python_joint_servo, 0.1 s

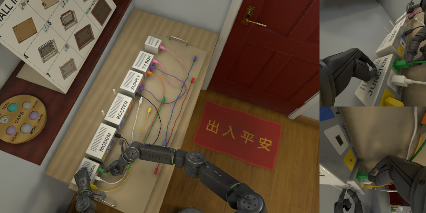R joints 57 9 -59 47 95 -52 135, 650 52 52, 41 91 -6, -25 4 -97, 0, tips 11 35 103, 14 48 106, 6 37 53, -8 36 47, -18 35 43. L joints 78 33 -105 68 12 -7 79, 706 119 85, 41 -24 -88, -76 44 -48, 0, tips 14 -37 99, 13 -51 105, 6 -37 62, -8 -34 55, -18 -33 50. Torso joints 729. Base. Camera 309 81 1397, 26 -33 -91, -74 -67 3
right.servo_j([0.988, 0.163, -1.036, 0.819, 1.652, -0.915, 2.349])
right.gripper.move(0.000)
right.move_thumb(0.011, 0.035, 0.103)
right.move_index(0.014, 0.048, 0.106)
right.move_middle(0.006, 0.037, 0.053)
right.move_ring(-0.008, 0.036, 0.047)
right.move_little(-0.018, 0.035, 0.043)
left.servo_j([1.368, 0.571, -1.826, 1.191, 0.211, -0.115, 1.383])
left.gripper.move(0.000)
left.move_thumb(0.014, -0.037, 0.099)
left.move_index(0.013, -0.051, 0.105)
left.move_middle(0.006, -0.037, 0.062)
left.move_ring(-0.008, -0.034, 0.055)
left.move_little(-0.018, -0.033, 0.050)
torso.move(0.729)
base.move(0.000, 0.000, 0.000)

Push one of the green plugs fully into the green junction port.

right.servo_j([0.995, 0.147, -1.032, 0.790, 1.658, -0.918, 2.333])
right.gripper.move(0.001)
right.move_thumb(0.015, 0.050, 0.096)
right.move_index(0.017, 0.027, 0.097)
right.move_ring(-0.008, 0.035, 0.048)
left.servo_j([1.339, 0.548, -1.820, 1.146, 0.201, -0.098, 1.378])
left.gripper.move(0.035)
left.move_thumb(0.015, 0.003, 0.105)
left.move_ring(-0.008, -0.033, 0.055)
left.move_little(-0.018, -0.033, 0.051)
torso.move(0.728)
